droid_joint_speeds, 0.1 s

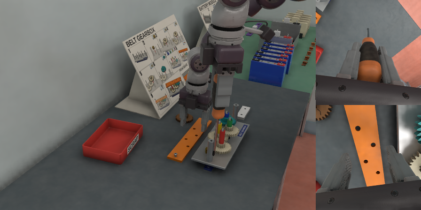R joints -28 64 21 62 0 33 -61, 487 43 902, 0 0 -100, -100 0 0, 62. L joints 33 -7 34 105 0 48 -1, 322 356 1181, 0 0 -100, -53 85 0, 30. Torso joints 858. Base. Camera 127 1055 1541, 38 -79 -47, -90 -45 2

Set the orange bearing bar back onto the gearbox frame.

[-0.06, 0.39, -0.08, -0.32, 0.00, 0.00, 0.06, 0.35, 0.00, -0.01, 0.00, 0.01, 0.00, 0.00, 0.01, 0.78, 0.000, 0.000, 0.000, 0.00]
